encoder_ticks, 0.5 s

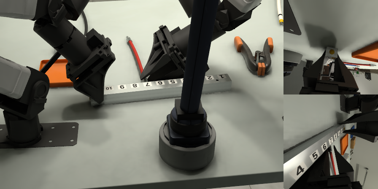R joints 46 17 139 -22 48 56, 211 60 21, -11 85 -51, -9 51 86, 18. L joints 33 -45 160 38 62 -42, 165 166 17, 8 -62 -78, 99 13 0, 30. Camera -638 103 578, 82 -3 -58, -4 -100 -1
2573,2237,3625,1801,2596,2688,18,2428,1531,3867,2481,2753,1568,30

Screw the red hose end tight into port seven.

2608,2212,3518,2066,2702,2638,0,2428,1531,3867,2481,2753,1568,20
